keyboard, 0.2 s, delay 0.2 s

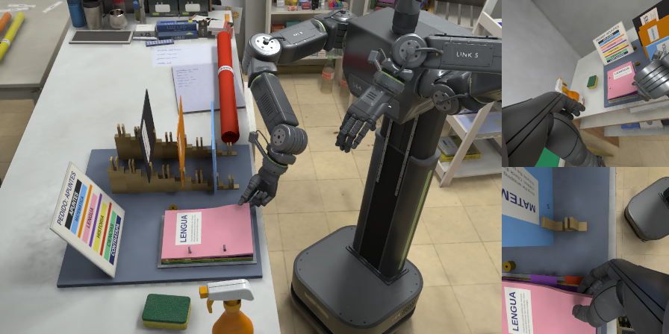R -11 928 926, -65 39 -65, 12 90 41, 15, tips 12 26 104, 20 55 105, 5 53 105, -9 36 50, -18 34 45. L 237 684 894, 0 100 0, 80 0 60, 81, tips 13 10 103, 18 -89 104, 3 -90 105, -11 -90 102, -24 -88 86. Base. Camera 990, 1 66 75, 100 -1 0

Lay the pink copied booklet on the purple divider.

R> d3 r21 w9 i2 q3 j3 index 0 0 1
